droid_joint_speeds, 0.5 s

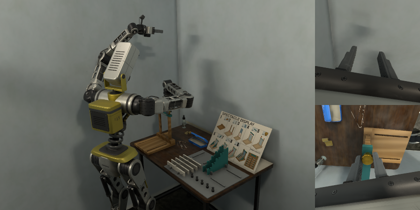R joints 82 24 -77 84 82 -98 154, 492 -88 274, 0 0 -100, -100 9 0, 24. L joints 136 12 -74 60 -105 64 37, 539 -8 848, 90 -39 -17, -39 -92 0, 48. Torso joints 454. Base. Camera -1162 -1115 1018, 78 53 -33, 55 -84 -6

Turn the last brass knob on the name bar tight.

[0.00, 0.00, 0.00, 0.00, 0.00, 0.00, -0.19, 0.64, 0.00, 0.00, 0.00, 0.00, 0.00, 0.00, 0.00, 0.56, 0.000, 0.000, 0.000, 0.000]
